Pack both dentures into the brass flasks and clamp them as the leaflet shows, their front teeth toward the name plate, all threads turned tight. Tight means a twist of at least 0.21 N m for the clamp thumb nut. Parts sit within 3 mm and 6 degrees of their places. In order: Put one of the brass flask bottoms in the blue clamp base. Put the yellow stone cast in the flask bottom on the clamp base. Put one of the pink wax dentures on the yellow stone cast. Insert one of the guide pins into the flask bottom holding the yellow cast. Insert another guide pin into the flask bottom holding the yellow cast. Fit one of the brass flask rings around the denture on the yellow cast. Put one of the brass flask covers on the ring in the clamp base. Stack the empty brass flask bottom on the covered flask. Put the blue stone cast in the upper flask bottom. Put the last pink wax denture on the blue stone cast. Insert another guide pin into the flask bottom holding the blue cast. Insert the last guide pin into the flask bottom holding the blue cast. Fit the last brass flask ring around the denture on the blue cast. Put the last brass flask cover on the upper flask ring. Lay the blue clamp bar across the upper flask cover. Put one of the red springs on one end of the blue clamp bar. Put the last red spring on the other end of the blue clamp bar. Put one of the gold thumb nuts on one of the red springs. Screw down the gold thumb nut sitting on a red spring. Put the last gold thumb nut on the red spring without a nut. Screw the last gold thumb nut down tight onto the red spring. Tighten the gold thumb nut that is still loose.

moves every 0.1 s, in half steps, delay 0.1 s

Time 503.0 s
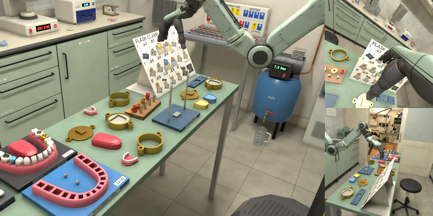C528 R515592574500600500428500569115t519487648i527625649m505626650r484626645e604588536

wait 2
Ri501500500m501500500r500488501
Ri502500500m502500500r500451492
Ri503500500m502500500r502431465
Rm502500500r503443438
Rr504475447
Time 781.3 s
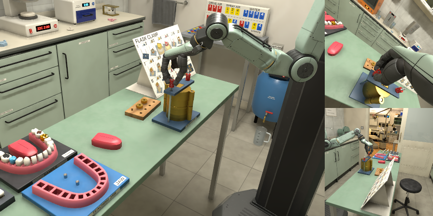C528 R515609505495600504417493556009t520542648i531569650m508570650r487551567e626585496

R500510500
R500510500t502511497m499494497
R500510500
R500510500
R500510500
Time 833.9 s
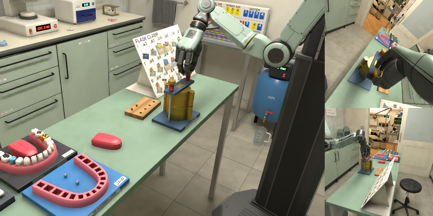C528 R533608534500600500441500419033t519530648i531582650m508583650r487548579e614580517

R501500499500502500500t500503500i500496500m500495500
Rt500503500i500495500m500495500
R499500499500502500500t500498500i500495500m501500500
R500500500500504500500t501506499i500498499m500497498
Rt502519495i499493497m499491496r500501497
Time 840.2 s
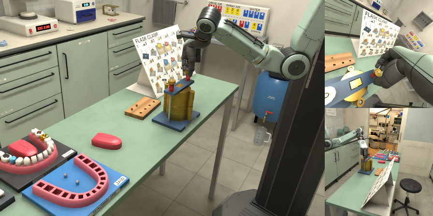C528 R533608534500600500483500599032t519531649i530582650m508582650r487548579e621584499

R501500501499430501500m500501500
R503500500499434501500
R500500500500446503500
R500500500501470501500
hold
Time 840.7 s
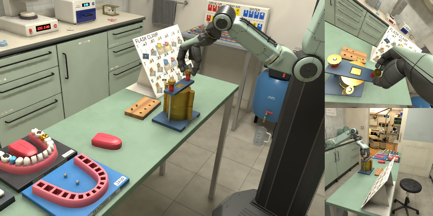C528 R533608534500600500433500574033t519530649i530582650m508583650r487548579e633586500

hold
Rt501502500i500499500m500498500
R500500500t501505500i500496500m500495500
Ri500496500m500495500
Rt500504500i500495500m500495500
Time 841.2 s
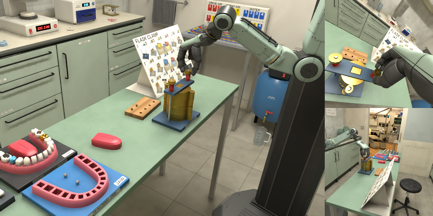C528 R533608534500600500432500574027t520533649i530580650m508579650r487548579e634586500

Rt500499500i500495500m500495500
Ri500495500m500498500
Rt500507498i500498499m500497498
Rt502521494i499493497m499492496r500500497
Rt503531489i498488495m499487494r500500496
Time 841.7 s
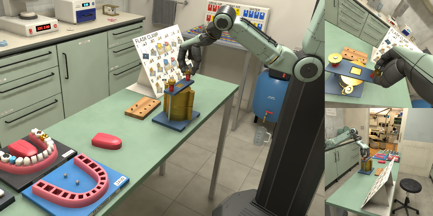C528 R533608534500600500432500574023t519534648i531576650m508576649r487548579e634586500

Rt504532488i498486495m499486494
Rr500500497
R499498501500510500500r500500497
R499498501500524500500r500500497
R500500500500534500500r500501497
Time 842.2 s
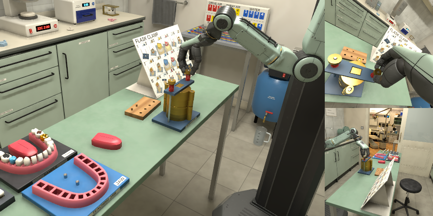C528 R533608534500600500434500575020t519537648i531575649m508576649r487549574e634586500

R500498500500540500500m499485494r500501497
R500498503500542500500
R501500501500544500500t508530489r500501497
R501498501500544500500
R500498503499542499500
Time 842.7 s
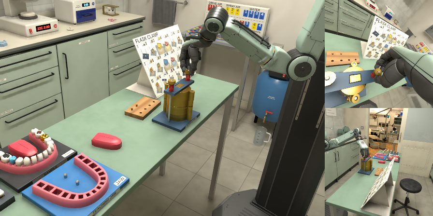C528 R533609534499600500470500595019t516537648i532575649m507576649r487550569e627585499

R500498503499536499500t510530489i497486495r500502499
R501498501500530500500
R501498501500518500500
hold
Rt512530489
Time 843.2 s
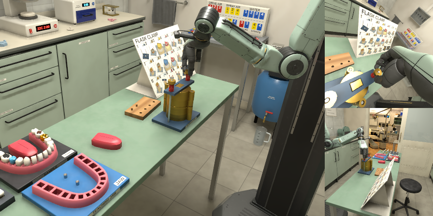C528 R533609534499600500494500600019t515537648i532575649m507576649r487552567e619583499

hold
Rt509523493i497489497m500489496
Rt502508498i499496499m500496499
Rt499500500i500501500m500501500
Rt499500500
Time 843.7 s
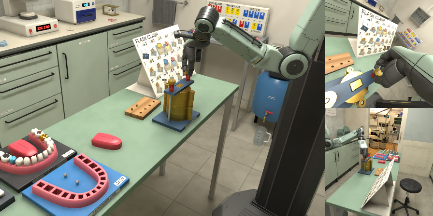C528 R533608534500600500495500600021t516536648i532575649m507576650r487552567e619583499

Rt500500499i500501500m500501500
Ri500501500m500501500
Rt501498500i500503500m500503500
Rt501498500i500504500
Rt501498500i500502500
Rr500499501
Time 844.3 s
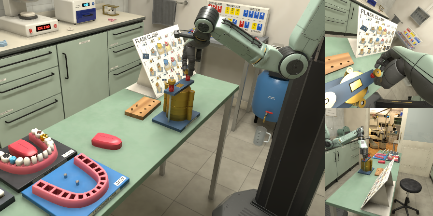C528 R533608534500600500495500600028t516532648i533580649m507580650r487552567e619583499

Rt502499501i499500500m500501500r500498506
Rt503499501r500497508
Ri499501501m501501500r500497508
Rr500499506
Rt501500500
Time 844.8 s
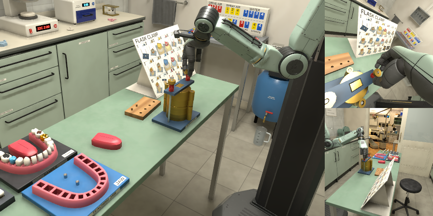C528 R533608534500600500495500600031t518531649i531581650m508581650r487548577e619583499

R500500500500496500500t501499500i499502500m500502500r500500502
R500500500501478499500
R501502501501456499500r500500501
R503502500500438500500
R503500500499428501500
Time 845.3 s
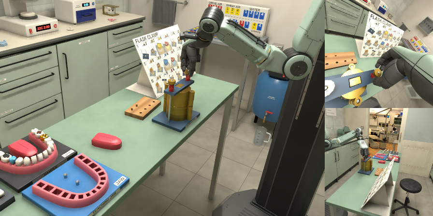C528 R533609534501600500472500596034t519530649i530583650m508583650r487548580e623584499

R501498499499434501500
R500498500501448501500
R499500501501470501500
hold
hold
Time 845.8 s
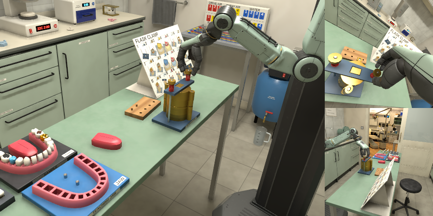C528 R533608534500600500432500573034t519530649i530583650m508583650r487548580e634586500

R501500499
hold
hold
Rt500503500i500495500m500496500
Rt500505500i500494500m500495500
Ri500494500m500495500
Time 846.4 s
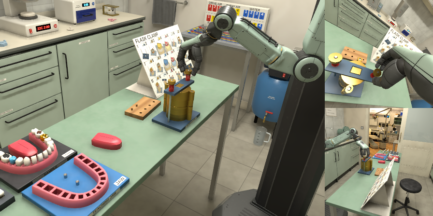C528 R533608534500600500432500573032t519530649i530582650m508582650r487548580e634586500

Rt500504500i500494500m500495500
Rt500499500i500499499m500495500
Rt500501500i500497499m500499500
Rt501513497i499492498m500495498r500500498
Rt502525492i498486496m499490495r500500496
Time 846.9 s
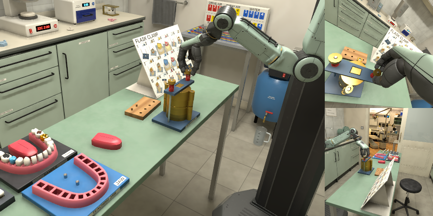C528 R533608534500600500432500574025t519533649i531577650m508576650r487548580e634586500

hold
Ri498486496m499489496r500500496
R500500500500506500500t503522493r500500497
R500500500500516500500r500500497
R500500500500528500500r500501497
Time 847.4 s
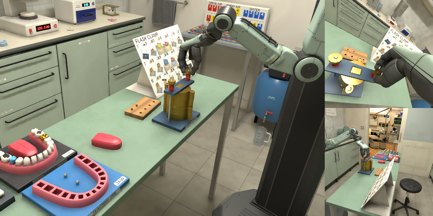C528 R533608534500600500433500575020t519536648i531575650m507575650r487549574e634586500

R500500500499538499500
R500500500499542499500t506526492i497485495m500488495r500501497
R501500501500542500500t508529490i497484494m500486494r500501497
R501500501500542500500t510532488i496483494m500485493
R501500501500542500500r500501498
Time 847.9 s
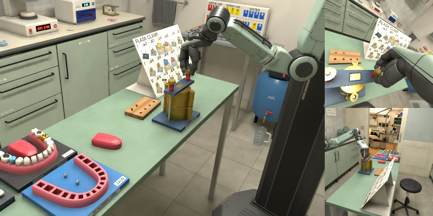C528 R533609534500600500462500592019t515536648i532574650m508575650r487550569e628585500

R501500501500540497500r500501499
R503500500500534497500t512532488
R503500500499524499500
hold
Rt514532488m498484493
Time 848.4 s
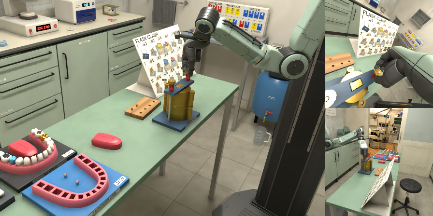C528 R533609534500600500494500600019t514537648i531573650m509576650r487551568e619583499

hold
hold
R500500500500500500500
Rt514532488i497483494
hold
hold
